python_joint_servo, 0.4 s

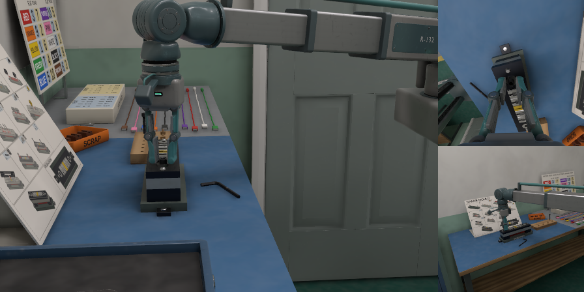R joints -28 95 173 173 0 -95 131, 759 378 943, 0 0 -100, 97 -23 0, 19. Torso joints 609. Base. Camera 743 1370 1217, -8 -96 -25, -100 8 0
arm.servo_j([-0.490, 1.660, 0.173, 0.173, -0.001, -1.661, 2.294])
arm.gripper.move(0.019)
torso.move(0.609)
base.move(0.000, 0.000, 0.000)

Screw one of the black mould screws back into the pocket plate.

arm.servo_j([-0.490, 1.660, 0.173, 0.173, -0.002, -1.659, 1.143])
